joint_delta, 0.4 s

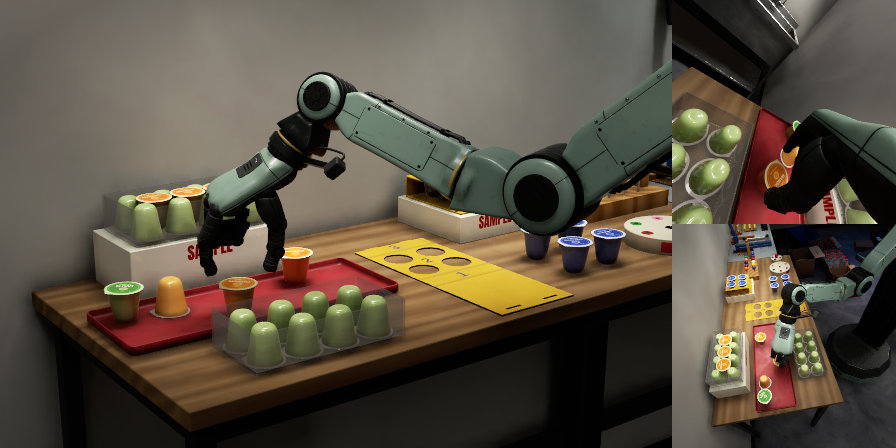R joints 8 42 67 22 -77 -50, 820 -18 94, 13 -13 -98, 76 65 1, 42, tips 20 14 149, 19 98 150, 8 52 89, -13 48 80. Torso joints 624. Camera 9 1258 588, 44 -85 -28, -89 -46 -1

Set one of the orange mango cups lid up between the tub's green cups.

R504520469490507527501t500500500i500500500m500501500r500500500
